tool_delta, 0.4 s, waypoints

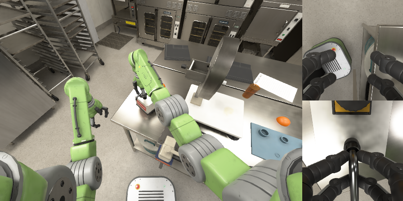R -56 594 501, 2 100 -4, 71 -4 -70, 7, tips 18 -11 147, 18 12 147, -18 6 145, -18 -6 146. L -285 595 319, 0 100 0, 43 0 90, 45, tips 18 31 147, 18 -30 146, -18 -31 147, -18 31 147. Base. Head 0 53. Camera 767, 0 80 60, 100 0 0

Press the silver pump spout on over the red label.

R499500497500500500506t500497499i500503500m500503500r500497500 L500499500500500500501t501500500i500500500m500500500r500500500 B500500500
